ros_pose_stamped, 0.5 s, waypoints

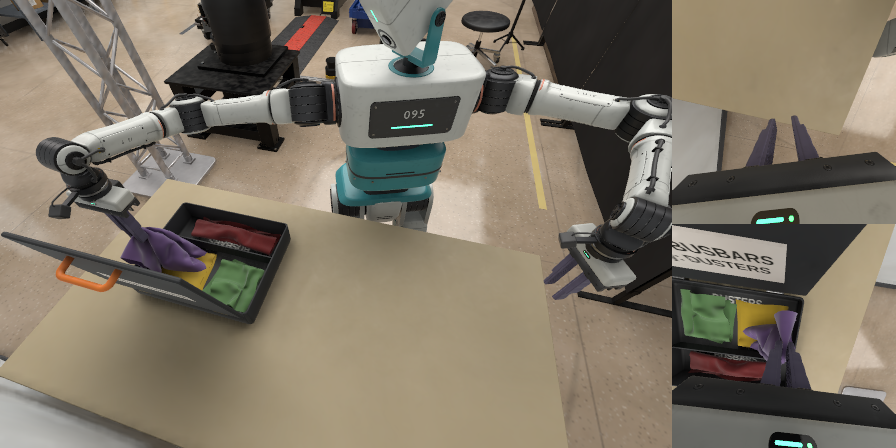R 252 -704 162, 0 0 -100, -36 -93 0, 9. L 485 303 117, 0 1 -100, -100 -1 0, 28. Base. Camera 746 -230 780, -61 4 -79, 10 99 -2
right_pose: {position: {x: 0.2520, y: -0.7044, z: 0.1617}, orientation: {x: -0.983, y: 0.185, z: -0.001, w: 0.001}}
right_gripper: {position: 0.0089}
left_pose: {position: {x: 0.4852, y: 0.3027, z: 0.1171}, orientation: {x: -0.710, y: 0.704, z: 0.000, w: 0.003}}
left_gripper: {position: 0.0283}
base: {forward: 0.0000, left: 0.0000, turn_left: 0.000}

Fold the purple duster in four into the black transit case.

right_pose: {position: {x: 0.2521, y: -0.7043, z: 0.1618}, orientation: {x: -0.983, y: 0.186, z: -0.001, w: 0.001}}
right_gripper: {position: 0.0064}
